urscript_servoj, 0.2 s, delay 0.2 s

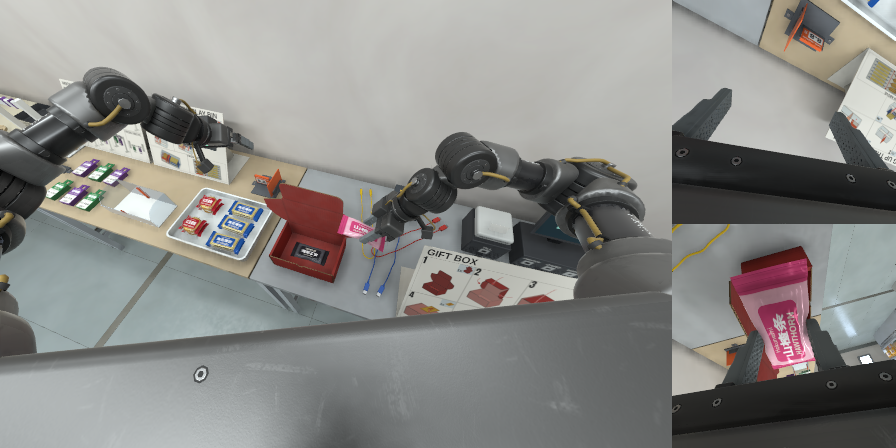R joints 63 41 -72 129 -71 -17 99, 408 -117 271, 10 50 -86, -93 35 10, 49. L joints 78 41 -73 92 -64 -25 121, 684 252 353, 57 -21 -79, 19 98 -12, 110. Torso joints 938. Base. Camera 118 -7 798, 52 -5 -86, -9 -100 0
servoj([1.0929, 0.7163, -1.2494, 2.2548, -1.2350, -0.3053, 1.7341]) # right
rq_move(141) # right
servoj([1.3637, 0.7233, -1.2815, 1.6070, -1.1099, -0.4315, 2.1121]) # left
rq_move(0) # left
set_torso([0.938])
set_base([0.000, 0.000, 0.0000])

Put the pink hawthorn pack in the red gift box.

servoj([1.1988, 0.4122, -1.4764, 2.1152, -1.2222, -0.4654, 1.9086]) # right
servoj([1.3634, 0.7236, -1.2814, 1.6062, -1.1091, -0.4307, 2.1109]) # left
